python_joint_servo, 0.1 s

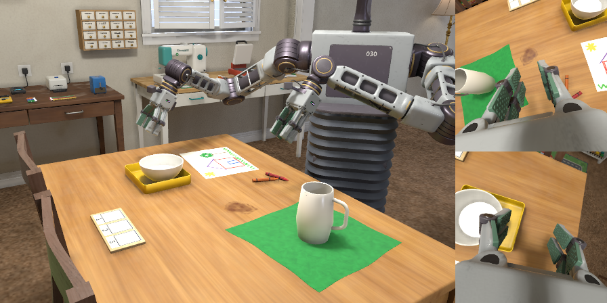R joints -44 42 63 121 -132 83 28, 334 -725 157, 39 -40 -83, -70 -72 1, 81. L joints 66 5 -73 111 -139 86 49, 444 -224 210, 44 -44 -78, -71 -71 0, 36. Torso joints 263. Camera 1625 -110 571, -91 -22 -34, -24 97 1
right.servo_j([-0.774, 0.739, 1.106, 2.117, -2.311, 1.441, 0.494])
right.gripper.move(0.081)
left.servo_j([1.149, 0.092, -1.279, 1.933, -2.423, 1.503, 0.849])
left.gripper.move(0.036)
torso.move(0.263)

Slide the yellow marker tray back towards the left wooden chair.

right.servo_j([-0.779, 0.721, 1.157, 2.149, -2.297, 1.470, 0.477])
left.servo_j([1.149, 0.091, -1.279, 1.932, -2.423, 1.502, 0.848])
